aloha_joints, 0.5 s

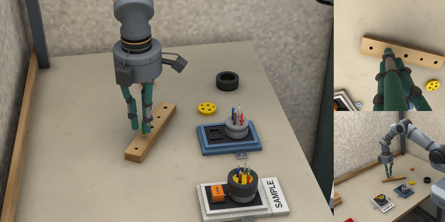R joints -3 -8 56 82 -13 49 -32, 650 89 924, 0 0 -100, 50 -87 0, 19. Torso joints 856. Camera 674 1090 1677, -6 -81 -59, -99 11 -4
[-0.045, -0.141, 0.971, 1.427, -0.229, 0.864, -0.557, 0.15, 0.856]

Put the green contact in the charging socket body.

[-0.047, -0.141, 0.982, 1.422, -0.230, 0.856, -0.552, 0.00, 0.856]
